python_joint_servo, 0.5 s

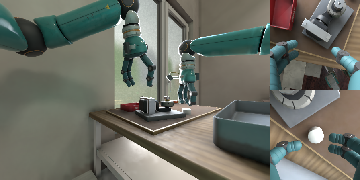R joints 119 52 -64 73 88 -100 48, 634 -145 50, 0 0 -100, 100 1 0, 47, tips 0 -32 130, 12 31 130, -12 32 131. L joints 122 53 -53 106 -95 100 -44, 542 48 140, 28 -12 -95, -53 -85 -5, 66, tips 0 42 146, 12 -41 147, -12 -41 146. Torso joints 253. Base. Head 8 0. Camera 173 13 113, 99 14 0, 14 -99 0
right.servo_j([2.076, 0.899, -1.119, 1.275, 1.541, -1.747, 0.832])
right.gripper.move(0.047)
right.move_thumb(0.000, -0.032, 0.130)
right.move_index(0.012, 0.031, 0.130)
right.move_middle(-0.012, 0.032, 0.131)
left.servo_j([2.125, 0.926, -0.931, 1.846, -1.655, 1.753, -0.765])
left.gripper.move(0.066)
left.move_thumb(0.000, 0.042, 0.146)
left.move_index(0.012, -0.041, 0.147)
left.move_middle(-0.012, -0.041, 0.146)
torso.move(0.253)
base.move(0.000, 0.000, 0.000)
head.move(0.140, 0.002)

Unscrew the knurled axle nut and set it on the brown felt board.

right.servo_j([2.212, 0.859, -1.154, 1.230, 1.619, -1.812, 1.779])
right.gripper.move(0.037)
right.move_thumb(0.000, -0.028, 0.130)
right.move_index(0.012, 0.027, 0.130)
right.move_middle(-0.012, 0.027, 0.131)
left.servo_j([2.130, 0.927, -0.929, 1.844, -1.652, 1.757, -0.765])
left.gripper.move(0.067)
left.move_thumb(0.000, 0.043, 0.146)
left.move_index(0.012, -0.042, 0.147)
torso.move(0.251)
